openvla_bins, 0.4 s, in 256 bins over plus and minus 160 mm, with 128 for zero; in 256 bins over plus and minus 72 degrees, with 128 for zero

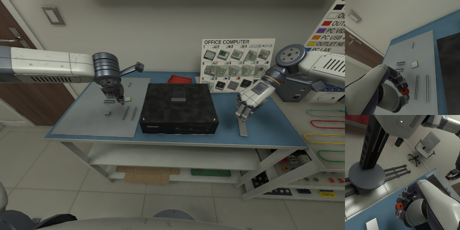R 285 6 499, 1 67 74, -89 34 -30, 11, tips 15 33 124, 24 59 125, 6 58 125, -10 43 56, -22 42 51. L -228 -65 565, 0 68 74, 54 62 -57, 11, tips 15 -33 123, 23 -60 125, 5 -58 125, -10 -43 56, -22 -42 51. Base. Head 4 48. Camera 509, 0 -67 -74

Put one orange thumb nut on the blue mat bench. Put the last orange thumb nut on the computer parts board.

166 134 124 128 178 184 0 128 128 128 128 128 128 128 128 128 128 128 128 128 128 128 88 111 150 129 158 162 0 128 128 128 128 128 128 128 128 128 128 128 128 128 128 128 128 128 128 128 128
